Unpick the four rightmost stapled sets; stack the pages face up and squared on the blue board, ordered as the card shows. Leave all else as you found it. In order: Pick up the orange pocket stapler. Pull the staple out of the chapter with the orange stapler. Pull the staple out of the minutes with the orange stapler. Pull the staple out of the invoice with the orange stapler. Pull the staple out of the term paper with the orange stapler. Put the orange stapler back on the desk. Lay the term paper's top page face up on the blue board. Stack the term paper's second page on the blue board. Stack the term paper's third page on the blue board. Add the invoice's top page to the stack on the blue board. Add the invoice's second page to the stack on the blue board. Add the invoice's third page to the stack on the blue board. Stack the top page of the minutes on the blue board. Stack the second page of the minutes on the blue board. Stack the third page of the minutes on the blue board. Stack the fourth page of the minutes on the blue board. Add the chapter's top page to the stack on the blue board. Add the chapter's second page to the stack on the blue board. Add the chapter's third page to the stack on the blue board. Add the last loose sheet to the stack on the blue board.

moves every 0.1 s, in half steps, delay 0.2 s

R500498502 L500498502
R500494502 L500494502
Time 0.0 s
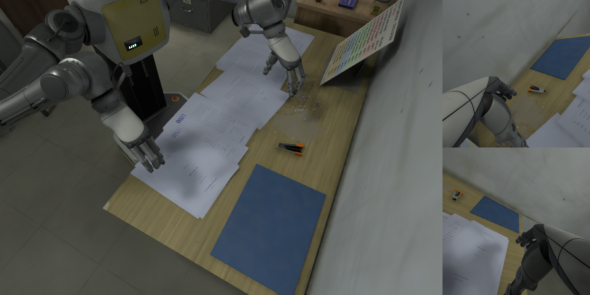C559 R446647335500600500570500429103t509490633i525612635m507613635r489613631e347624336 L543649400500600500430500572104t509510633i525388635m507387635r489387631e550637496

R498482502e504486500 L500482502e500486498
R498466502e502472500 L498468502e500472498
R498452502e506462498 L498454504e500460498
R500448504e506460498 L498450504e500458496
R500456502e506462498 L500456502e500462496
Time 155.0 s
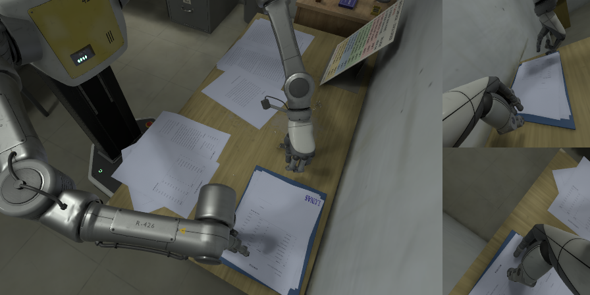C559 R510679273564569467439572532014t515529634i517572635m507547580r489543571e412612290 L549671337501600495482506598009t516462634i526437635m507437635r489456571e515578434

R502508494
R500498500498498498500
R504498498498496498500
R508498498498496498500
R510498500500494500500
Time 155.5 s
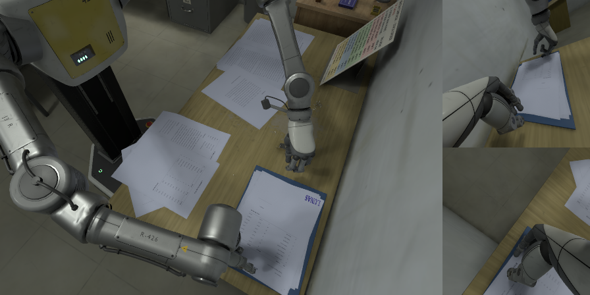C559 R513684266566567467440574530014t515529634i517572635m507547581r489543571e415615293 L549671337501600495482506598009t516462634i526437635m507437635r489456571e515578434

R510496500500494500500
R506496500500496500500
R502496500
R500494502
R500482502
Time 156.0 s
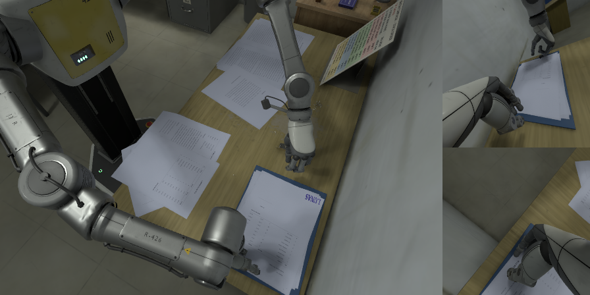C559 R516684265568567469439574528014t515529634i517572635m507547581r489543571e418615295 L549671337501600495482506598009t516462634i526437635m507437635r489456571e515578434

R496468506
R477462537502500504500
R459464572504500508500
R458476596504502510500
R466488605504504510500
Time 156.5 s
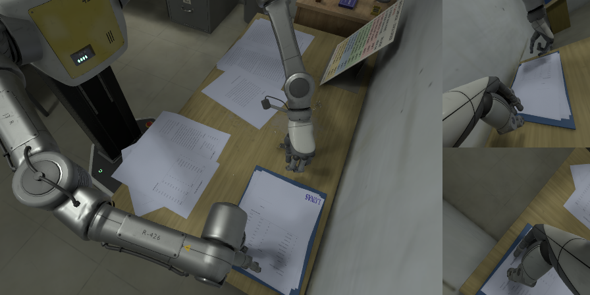C559 R515679268567568470438574528014t515529634i517572635m507547581r489543571e416612293 L549671337501600495482506598009t516462634i526437635m507437635r489456571e515578434

R474498609504504510500
R478500611504504510500
R478502611506506510500
R480502603506506508500
R487502569504502506500
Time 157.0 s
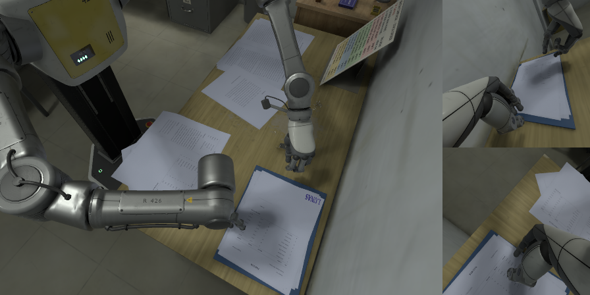C559 R506676294561573470434568532014t515529634i517572635m507547581r489543571e413610290 L549671337501600495482505598009t516462634i526437635m507437635r489456571e515578434

hold
hold
hold
R476500509500488500500 L498476502
R455502518500476500500 L492462506
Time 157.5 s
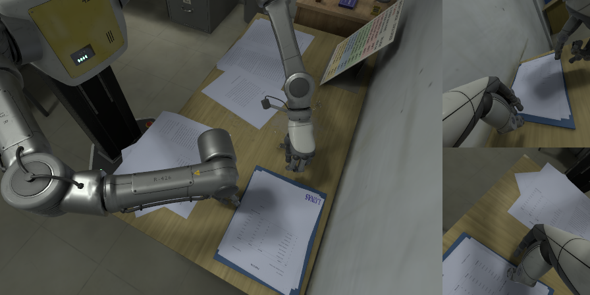C559 R504677308557576470432565535014t515529634i517572635m507547581r489543571e415611292 L549671337501600495482506598009t516462634i526437635m507437635r489456571e515578433

R445502518500470500500 L465482527
R445504516500468500500 L432518551
R449504518500468500500 L416536563
R451504518500470502500 L412536561500502502500
R451504518502470502500 L408532558500504502500
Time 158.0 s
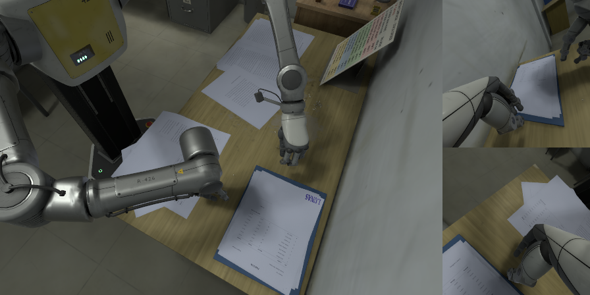C559 R494678312562576482427565521014t515529634i517572635m507547581r489543571e407611286 L542669342502600495481506598009t516462634i526437635m507437635r489456571e516572439

R451504516502468502500 L404528554502508502500
R451504516500468500500 L400520548502510500500
R451504516500470500500 L396516544500510500500
R451504516500470500500 L393510540500512502500e502504512
R453502516500468502500 L393508538500514502500e500498502
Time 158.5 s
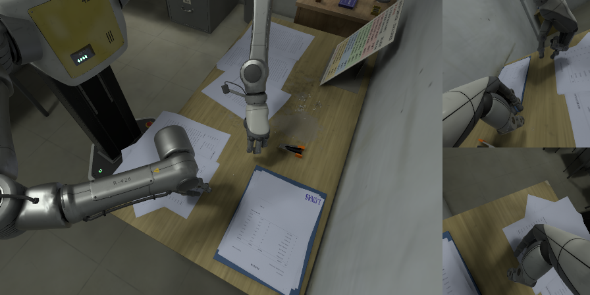C559 R481679317565576500424565499014t515529634i517572635m507547581r489543571e396611281 L518677356502600495486506599009t516462634i526437635m507437635r489456571e518572451

R453502516500468502500 L395508536502514502500
R451504516500470500500 L393510536502512502500
R451504518500470500500 L393508536500512502500
R453504518500470500500 L391508538500514502500e499510478
R453504518500468502500 L393508538500514500500e499512470
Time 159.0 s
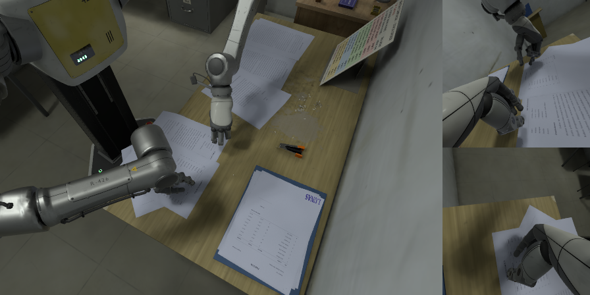C559 R469681321562576518427565478014t515529634i517572635m507547581r489543571e387610277 L491680366501600494496506600009t516462634i526437635m507437635r489456571e518572453

R453504518502468502500 L393506536502514500500e497520464
R451502518502470500500 L393508536502514500500e498524460
R453504518500470500500 L399512536500512502500e494532452
R461516516500474500500 L425528527500508502500e498546460
R470526509500482502500 L457542518500506500500e501556474
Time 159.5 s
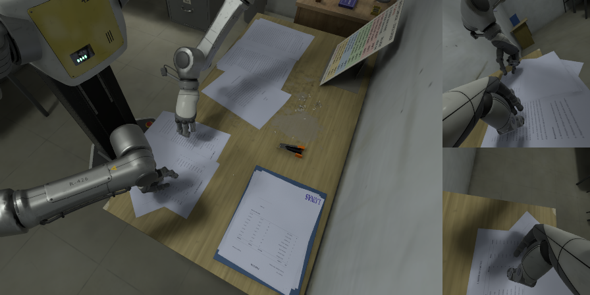C559 R456682327555576535436565459014t515529634i517572635m507547581r489543571e378608275 L463682376500600495508505599009t516462634i526437635m507437635r489456571e518576445

R480520489500490502500 L482534509
R487506466 L494514504
R486500447i499501501
R486500437
R485500429 Lt500501501
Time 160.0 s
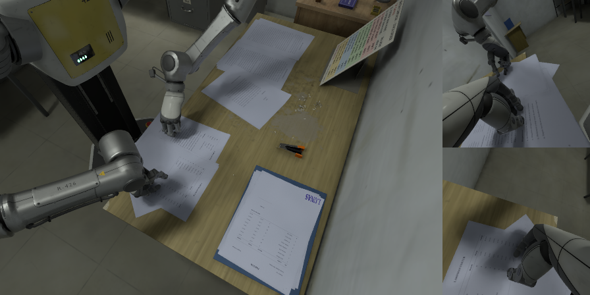C559 R449686325549577542442564450014t515529634i517571635m507547581r489543571e371609274 L452688380500600494513506599008t517462634i526437636m507437635r489456571e517586438

R485500429i499503501
R483502429
R483502429i499504501
R483500429i499505501
R483500433i499506501
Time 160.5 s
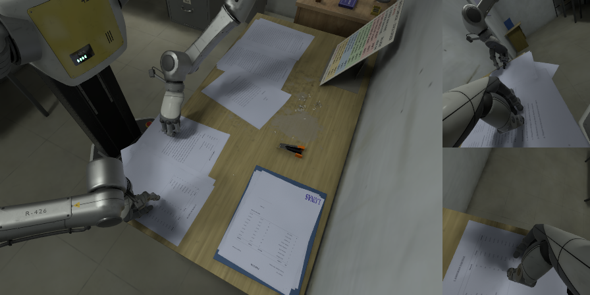C559 R445686307548577542442564450012t515529634i516569635m507547581r489543571e359605272 L452688380500600494513506599008t517461634i526437636m507437635r489456571e517585438

R490500458i499507501 Li499501499
R497498486500500498500 Lt500502500
R498484498506500492500i499508501
R492472494513496485500 Li500500501
R479476477521492481500i500503500
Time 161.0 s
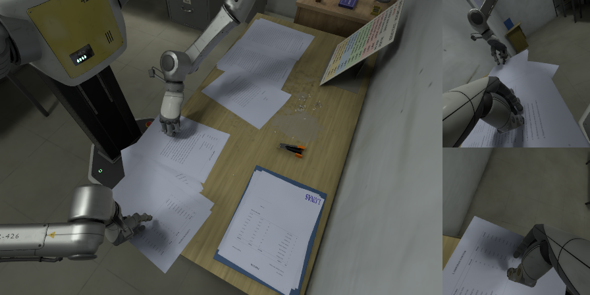C559 R442686294549576543442565450013t515529634i516570635m507547581r489543571e353602272 L452688380500600494513506599008t517461634i525438635m507437635r489456571e517585438

R468488461525486479500i500497499 Lt499502501i501499500
R462496451529484477500 Li501499500
R462496449529484475500i500497500
R464498449529486475500 Lt499503501
R464500449529486475500
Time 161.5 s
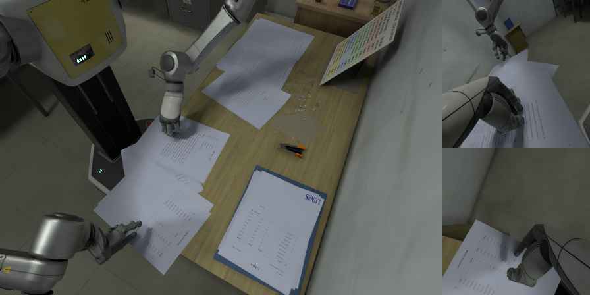C559 R436682287554559560457581459015t515529634i516574635m507547581r489543571e338601274 L452688379500600494513506599008t517461634i526438635m507437635r489456571e517585438

R468508457529484475500
R475518467529484477500
R485532481529484477500
R494544490529486477500
R498552496529486477500
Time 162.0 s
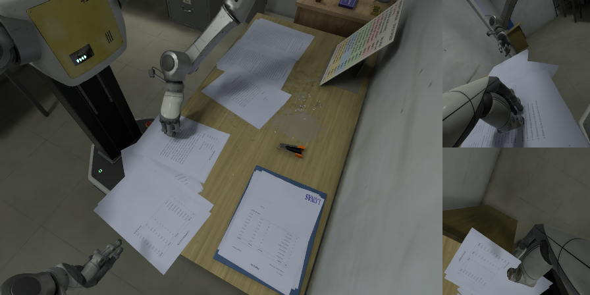C559 R427682275554529579481596478014t515529634i516573636m507547580r489543571e331611277 L452688379500600494513506599008t517462635i526437635m507437635r489456571e517585439

R500548498525486479500
R500530502516490487500
hold
R500498504500500498500
hold
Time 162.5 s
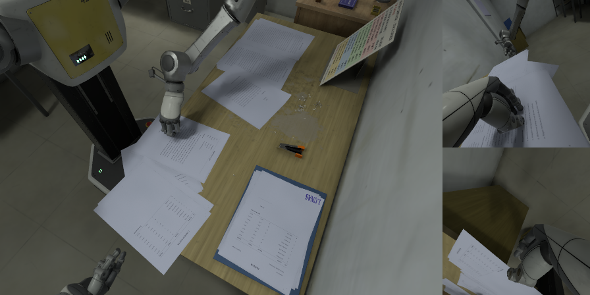C559 R426692274546500589500600500014t515529634i516573636m507547580r489543571e340630280 L452688379500600494513505599008t516462635i526437635m507437635r489456571e517585439

hold
hold
hold
R499498516500508502500
R499498530500516502500
R497498538500520500500 Lt499504500
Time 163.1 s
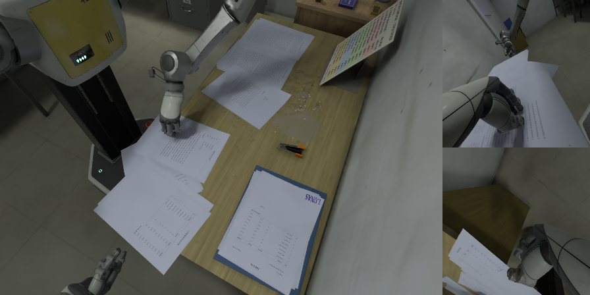C559 R426692274546500589501600500014t515529634i516573636m507547580r489543571e340631280 L452688379500600494513506599008t517462635i526437635m507437635r489456571e517585439

R499498538500520500500t500501500i500497499
R507498534t500502500i500496499e478488503
R515496529t500506499i501492499m500500498r500500498e498496500
R517498525t500502500i500498500m499500500r499500500e506502500
R511500520t500503500i500497500r500500501
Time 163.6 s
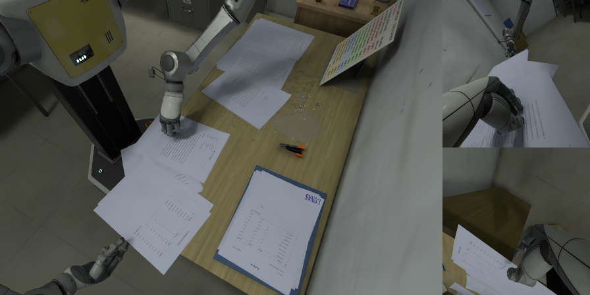C559 R427693282558500581500600500012t515530634i516570635m507547580r489543571e330628281 L452688379500600494513506599009t516462634i526437635m507437635r489456571e517586439

R504498512t500502501i500497501m500500501r500500501
Rt500503500 Lt499503501
Rt501504500i501495500
Rt501505500i501494500
Ri501494500 Li499499500
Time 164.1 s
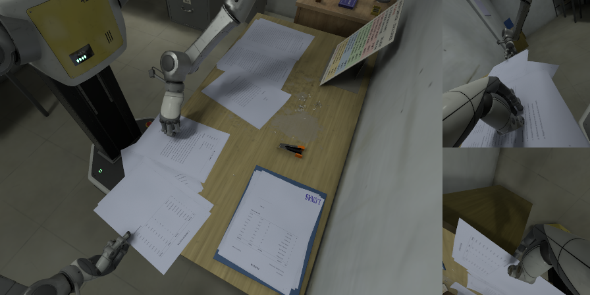C559 R430693285558500581500600500004t516535634i517564636m507547580r489543571e330628281 L452688379500600494513506599009t516462634i526437635m507437635r489456571e517586439

Rt501504500i501494500
Rt501504500
Rt501504500i501495499 Lt499502501
R496494496t501505500i500494498
R492488490498502500500t501506500 Li501500500
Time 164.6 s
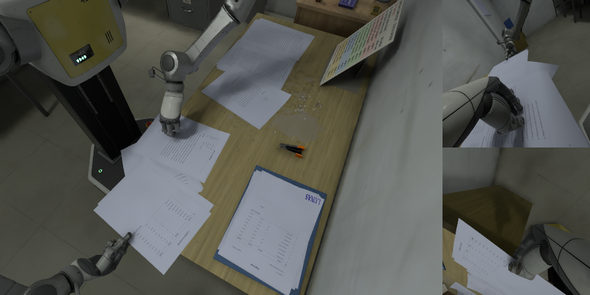C559 R430693285558500581500600500000t517541635i518557636m507547580r489543571e330628281 L452688379500600494513506599009t516462634i525437635m507437635r489456571e517586439

R487478484492502504500i500498499
R485470485488500508500t501508497i501492497m500500499r500500499 Lt499503501
R489460486486500509500t502513495i503486495m500500497r500500497
R494456492488500508500t502517493i503481493m500500496r500500497
R496470498t502518493r500500497
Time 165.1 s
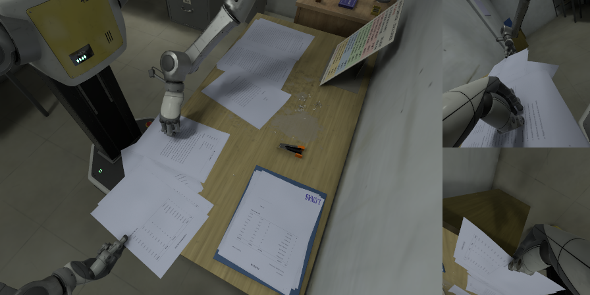C559 R428689282559505581497600496000t517543636i518558636m507547580r489543571e328623280 L452688379500600494513505599009t516462634i526437635m507437635r489456571e517585439

R498488502498498502500t502518494m500500497r500500497
Rt502519494m500500497r500500497
Rt502519494m500500497r500500497
Rt502519493m500500497r500501497
Rt502519493m500500497r500501497
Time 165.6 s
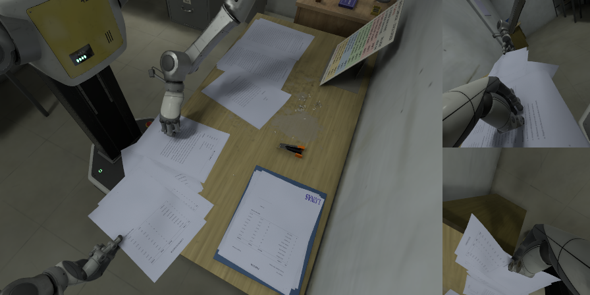C559 R427684281558512581493599491000t517541635i518555636m507547575r489543566e327617279 L452688379500600494513505599009t516462635i526437635m507437635r489456571e517585439

Rt502519493m500500497r500501497
Rt502519493m500500497r500501498
Rt502519493m500501498r500501499
Rt502519493m500501498r500502499
R500492502498500500500t502519493m500501499
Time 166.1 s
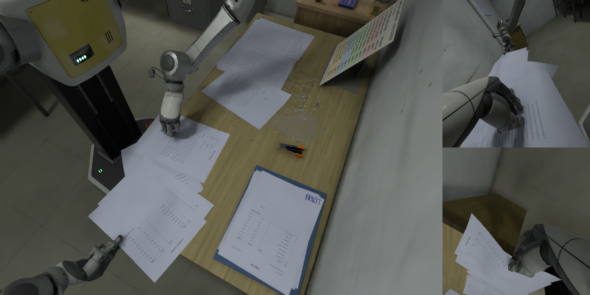C559 R427684281558512581493599491000t517541635i518556636m507547569r489545561e327617279 L452688379500600494513505599009t516462635i526437635m507437635r489456571e517585439

R504456510494502502500t502519493
R511412518490504506500t502519493 L502500502
R513388524488504508500t502519493 L502486504
R513384524488504510500t502519493 L504468502
R513384524488504510500t502519493 L522458495t500500499
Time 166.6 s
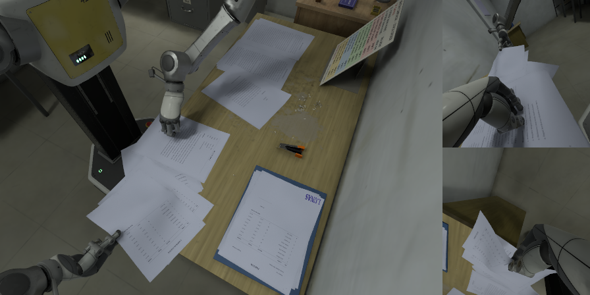C559 R428672283559517579490599486000t517541635i518555636m507548568r489547560e325610279 L452688379500600495513505599009t516463635i526437635m507437635r489456571e517585439

R515384523490504508500t502519493 L542458488t500498499e499440530
R523388523490508508500t502519494 L553462484
R533392521490514508500t502519494 L555464484
R549404520492522506500t502519493 L557466484t500499500
R563418518494530506500t502519493 L557466484
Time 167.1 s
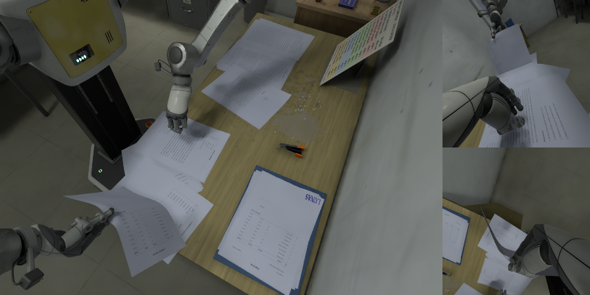C559 R433644288562530572480595477000t517541635i518556636m507548568r489547560e323590279 L461678377500600494513506599010t516463634i526437635m507437635r489456571e517574445

R569440513498536504500t502518493e545488486 L559468482500498500500
R570456509498538502500t502518493 L561472484
R570466507498540500500t502519493 L561478484500496500500
R572468507500540500500t502519494 L563484484500494500500
R574472509500540500500t502519494 L565490481500494500500
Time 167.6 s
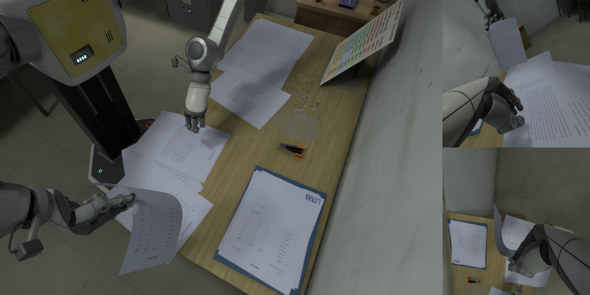C559 R451627290579536550470593481000t517541635i518555636m507548568r489547560e331585276 L476671372499600495512505599009t516462634i526437635m507437635r489456571e516564454

R576478511500540500500t502519494 L565494481498494500500
R581484513498540498500t502518493 L565498481498492500500
R583490515498538494500t502518493 L565500481500492498500
R587498517498538492500t502518493 L563500482500492498500
R589506519498538490500t502518494 L563500482500492500500
